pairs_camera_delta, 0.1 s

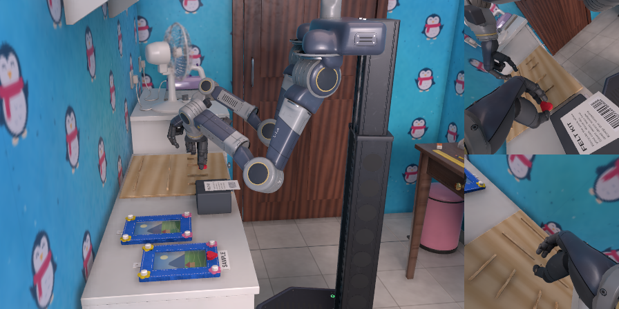R -191 -41 1646, 1 95 32, -97 8 -23, 23, tips 15 28 124, 24 66 126, 6 66 125, -10 40 66, -21 39 60. L -103 31 1469, 0 94 33, 2 33 -94, 19, tips 15 -28 124, 24 -61 125, 6 -63 125, -10 -43 56, -22 -42 51. Base. Camera 640, 0 -94 -33

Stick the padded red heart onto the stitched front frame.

R: position x=+0 y=+0 z=+0 grip=+1 thumb thumb_x=+0 thumb_y=+0 thumb_z=+0 index index_x=+0 index_y=+0 index_z=+0 middle middle_x=+0 middle_y=-1 middle_z=+0 ring ring_x=+0 ring_y=+0 ring_z=+0 little little_x=+0 little_y=+0 little_z=-1 | L: position x=-4 y=+6 z=-24 rotation rx=-0.4 ry=-13.1 rz=-5.0 grip=-15 thumb thumb_x=+0 thumb_y=-7 thumb_z=-1 index index_x=-1 index_y=+4 index_z=-1 middle middle_x=+0 middle_y=+2 middle_z=-1 ring ring_x=+0 ring_y=+0 ring_z=+0 little little_x=+0 little_y=+0 little_z=+0 | base forward=+0 left=+0 turn_left=+0.0
